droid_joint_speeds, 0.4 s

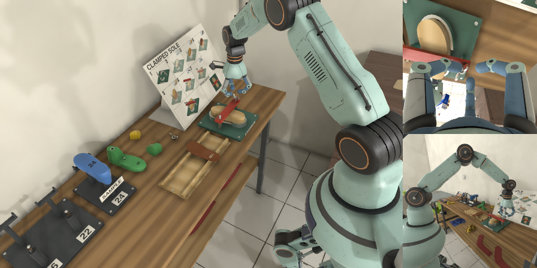R joints 52 42 83 9 51 69, 345 -456 93, 0 0 -100, -58 -82 0, 28, tips 0 -24 132, 18 10 132, -17 11 132. Torso joints 265. Base. Camera 221 534 801, 20 -70 -68, -98 -21 -7

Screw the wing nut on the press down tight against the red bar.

[-0.01, 0.22, -0.46, -0.03, 0.24, -1.50, 0.30, 0.000, -0.067, 0.033, 0.057, 0.034, 0.028, -0.057, 0.030, 0.028, 0.000, 0.000, 0.000, 0.000]
